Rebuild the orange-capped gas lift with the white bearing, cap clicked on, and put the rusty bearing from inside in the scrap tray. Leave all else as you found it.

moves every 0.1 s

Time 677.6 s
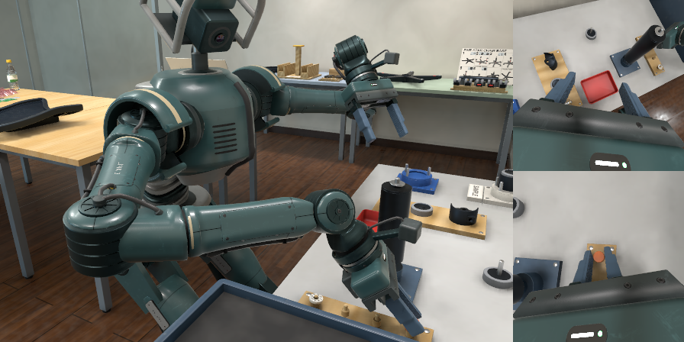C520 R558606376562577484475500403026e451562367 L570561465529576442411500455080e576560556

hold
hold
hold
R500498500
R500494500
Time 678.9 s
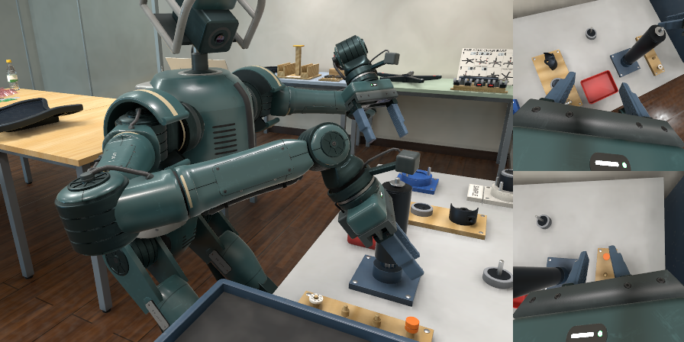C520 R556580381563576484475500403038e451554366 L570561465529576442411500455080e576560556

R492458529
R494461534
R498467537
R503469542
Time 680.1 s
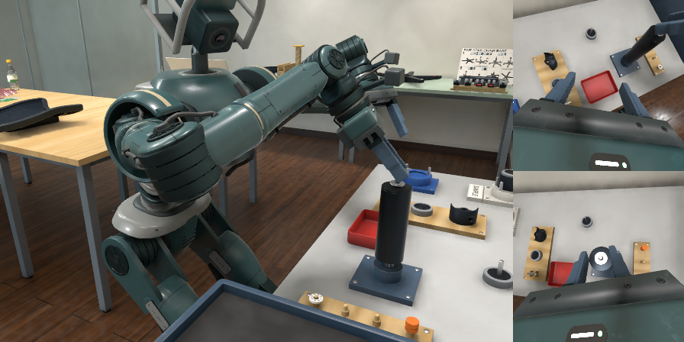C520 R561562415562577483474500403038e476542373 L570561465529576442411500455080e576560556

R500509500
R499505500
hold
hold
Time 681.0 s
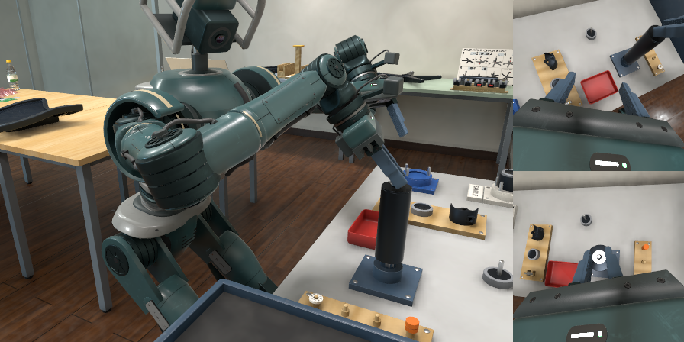C520 R560564415562577484475500403023e475543373 L570561465529576442410500455080e576560556

hold
hold
R501499500500500500492
hold
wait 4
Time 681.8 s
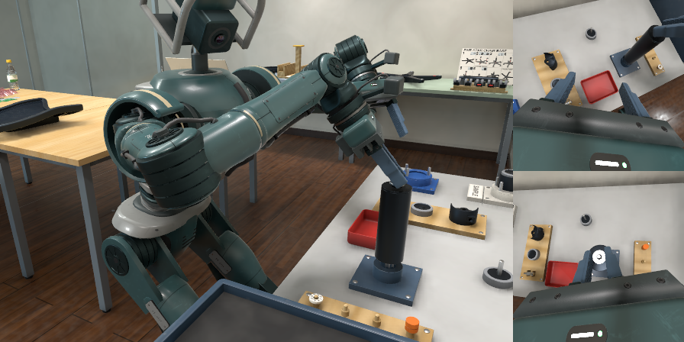C520 R560564415562577484475500403023e475543373 L570561465529576442411500455080e576560556

R501496501
R501491500
R501486500
R500483499
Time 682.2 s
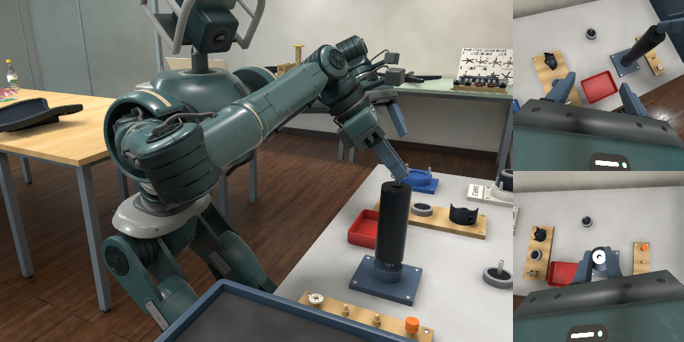C520 R560560415562577484475500403023e475542373 L570561465529576442411500455080e576560556

R497483491
R493485481 L499501499
R488496469 L496502493
R485507461 L492504484
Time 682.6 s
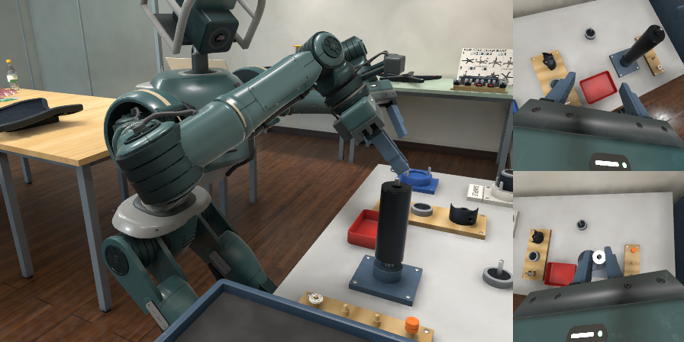C520 R557556406562576484475500403023e470541371 L569562463529576442410500455080e576560555

R484519458 L486506473
R485527461 L480509465
R487536467 L476511459
R488541472 L476512455
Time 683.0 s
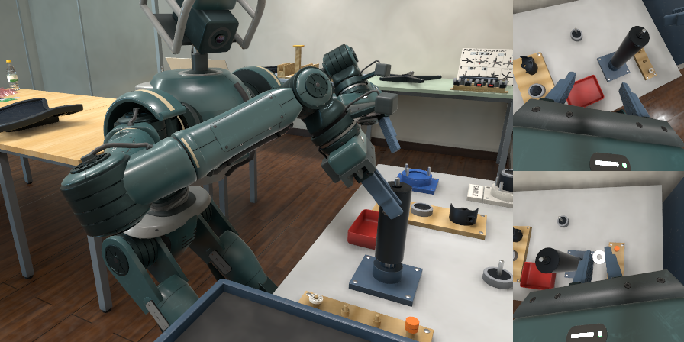C520 R550568390562576483475500403023e454549367 L560566448529576442411500455080e577560540

R491545477 L479513454
R493548483e476514498 L484514454
R495550488 L491513459
R496547492 L498512465
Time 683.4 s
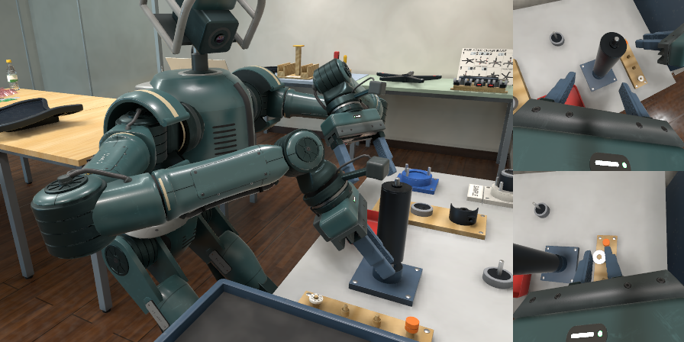C520 R548589383562576483474499403023e444555366 L554572430529576443411501455080e574560522

R498540497 L505512469
R499532499 L509514470
R499522500 L512513472
R499514500 L513513473
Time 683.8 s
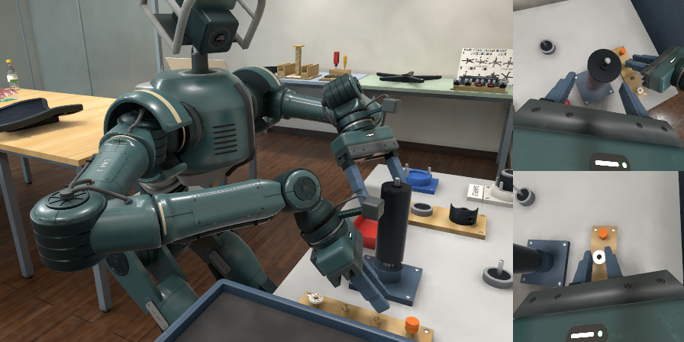C520 R547601382562576483474499403023e442560366 L558577417529576443411501455080e571562514

R500508500501499500500 L512510478
R500507500 L509508484
R500504500500500500500 L504504492
L501501498
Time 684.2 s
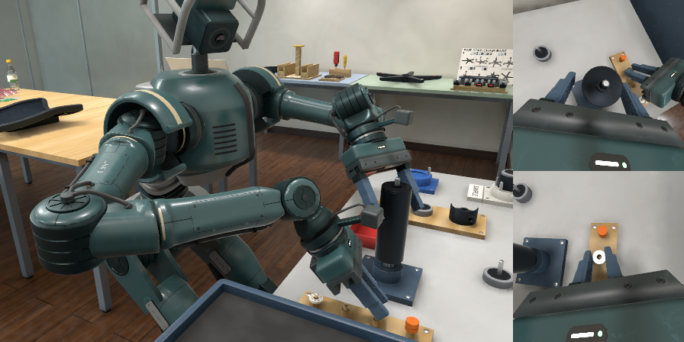C520 R547603382563576484475500403023e442561366 L560580411529576442411501455080e569563510

hold
hold
R500500499 L501499497500500501460
R500502498 L502498494500500501460
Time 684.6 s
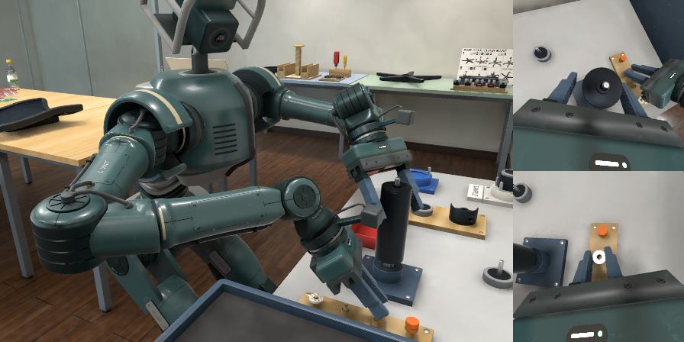C520 R547603382563576484475500403023e442561366 L561580411529577442411500455070e569563510

R500505498 L501496495500500500463
R500508500 L500494498
R500508500 L500493500
R500507500 L500492500
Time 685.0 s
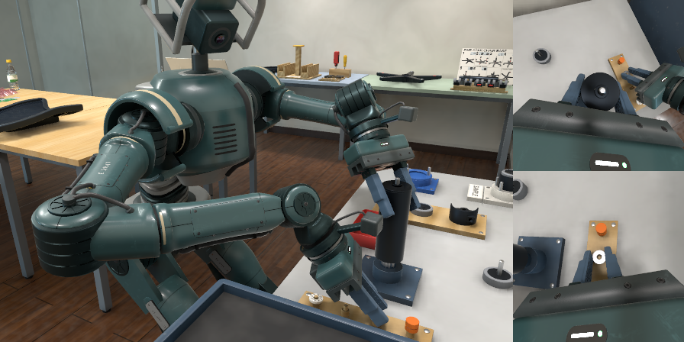C520 R547606382562576484475500403023e442562366 L561578410529577443411500455049e568562509

L500490500
R500501500 L500490500
L500490501
L500490501
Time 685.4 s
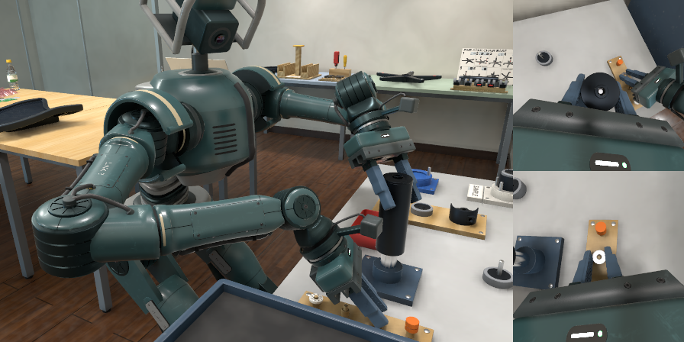C520 R547607382562576484475500403023e442562367 L561574410529576442411500455049e568560508

L500493501
hold
L500499500
hold
R500500500500500500515 L500498500
L500493500
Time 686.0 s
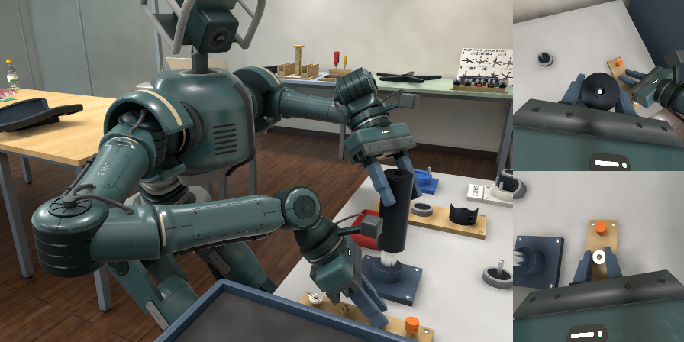C520 R547607382562576484475500403023e442562367 L561573410529576442411500455049e568559508

L500486500
L499481500
L499480500
L499479500
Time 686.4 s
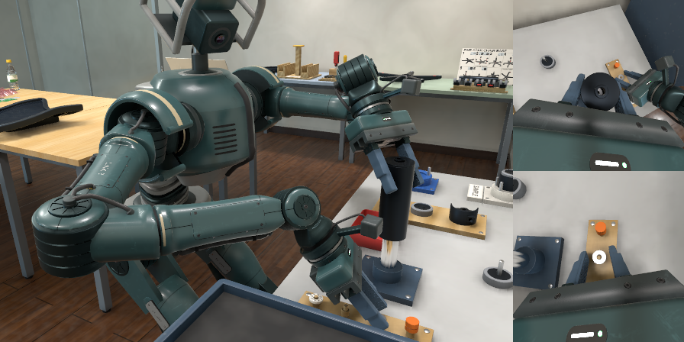C520 R547607382562576484475500403038e442562367 L561566410529577442410500455049e568555507

L500479500
R500496500 L500479500
R500492500 L500478500
R500487500 L500474501
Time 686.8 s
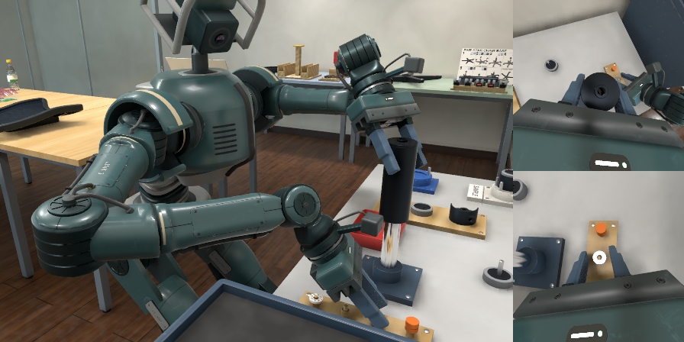C520 R547605382562576484475500403038e442562366 L561558410529577442411500455049e567549505

R500483500 L499471501
R500472501e501488499 L500468500
R501460502 L500467500
R502452505 L500465500
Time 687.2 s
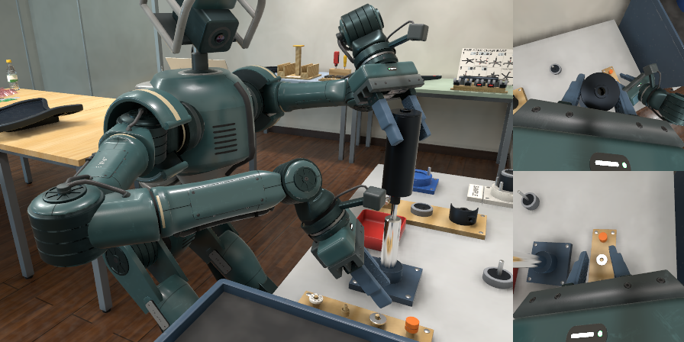C520 R548594382563576484475500403038e442557366 L561545410529577443411500455049e565541503

R503450508 L500464503
R505448512 L504465514
R507450516 L509470527
R509454522 L514484539
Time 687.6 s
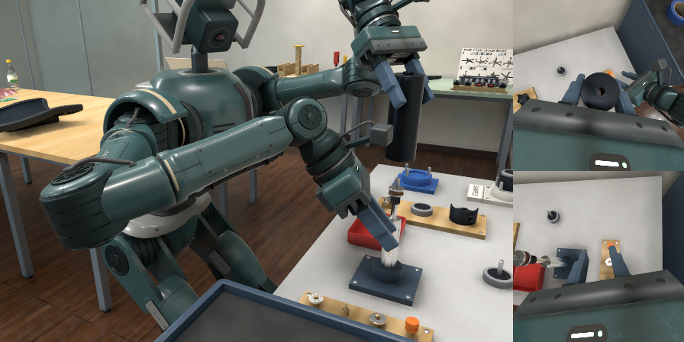C520 R549573387563576484475500403038e449552366 L563531415529577442411500455049e564533506

R511456527e531478505 L517496547e519511534
R513462533500501500500e534476508 L518503550
R515468537 L518503551
R516479541 L518503551e514505549
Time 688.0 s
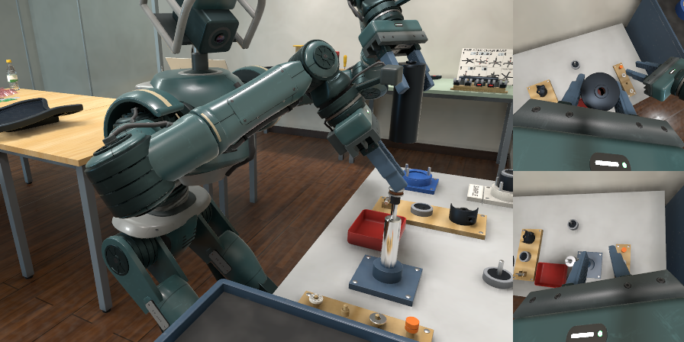C520 R555556401562577484475500403038e463542369 L571531435529576442411500455049e572538521

R516490540 L518504550e511504551
R512503533 L518503551
R508511522 L518503551
R504513510 L518503550500500499500
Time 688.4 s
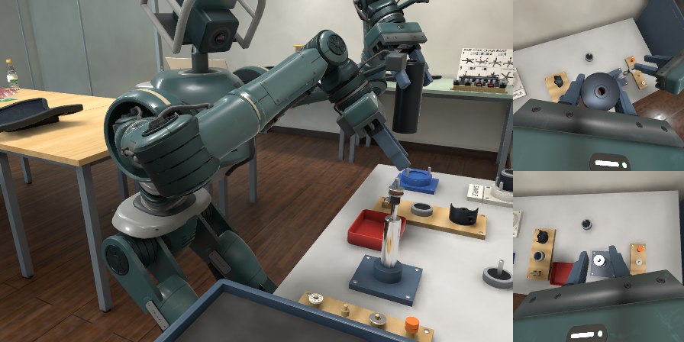C520 R560556414562577484475500403038e475539374 L579532456528576442410499455049e577542542

R501509503 L517503550e497506551
R500505500 L515502546501500500500e494502547
L513501539e493504538
L511502529
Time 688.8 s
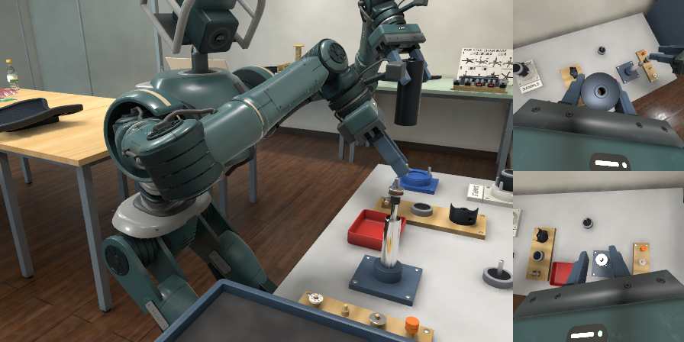C520 R561559415562577484475500403038e476541374 L586533476529576442410500456049e575544561

L508501520
R499499500 L503499510
hold
hold
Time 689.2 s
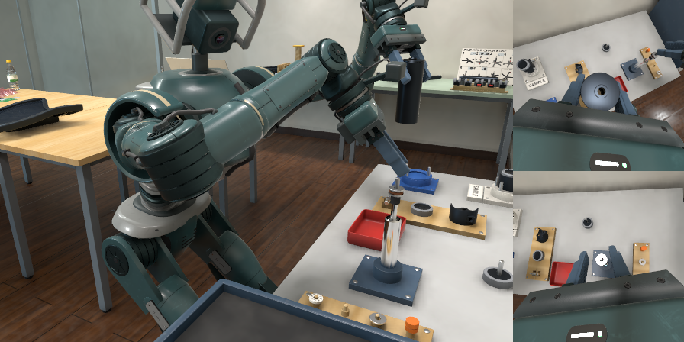C520 R561558415562577484475500403038e476541374 L588534481529576442410500456049e574545565

R500500500499500500500
L500499500
hold
R500501500
